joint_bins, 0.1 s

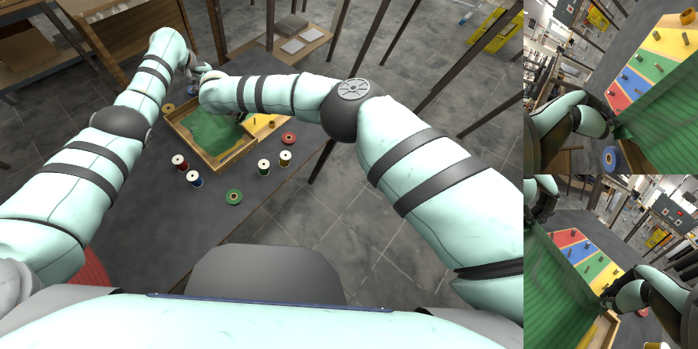R joints 98 1 -93 50 88 -90 147, 582 108 104, 6 19 -98, 78 -62 -7, 0, tips 13 34 105, 19 40 105, 3 37 105. L joints 72 23 -8 30 59 -72 -22, 726 243 102, 5 19 -98, -78 62 8, 0, tips 14 -40 102, 17 -49 104, 3 -40 105. Torso joints 221. Base. Camera 143 6 582, 44 3 -90, 5 -100 -1

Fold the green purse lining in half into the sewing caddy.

126 126 127 125 126 130 126 0 128 128 128 128 128 128 128 128 128 130 127 128 120 128 134 122 0 128 128 128 128 128 128 128 128 128 128 128 128 128
